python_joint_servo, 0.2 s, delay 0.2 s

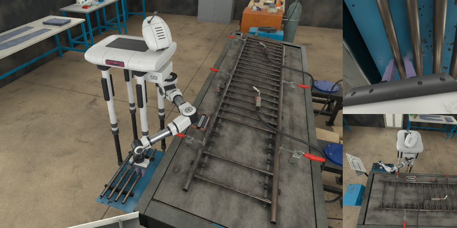R joints 42 94 105 95 88 75 -46, 258 -530 23, 0 0 -100, -100 1 0, 24. Torso joints 680. Base. Camera 822 -1481 1248, -29 76 -58, 94 35 -1
arm.servo_j([0.729, 1.636, 1.834, 1.667, 1.529, 1.301, -0.804])
arm.gripper.move(0.024)
torso.move(0.680)
base.move(0.000, 0.000, 0.000)

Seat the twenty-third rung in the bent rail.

arm.servo_j([0.722, 1.659, 1.813, 1.677, 1.507, 1.319, -0.804])
arm.gripper.move(0.000)
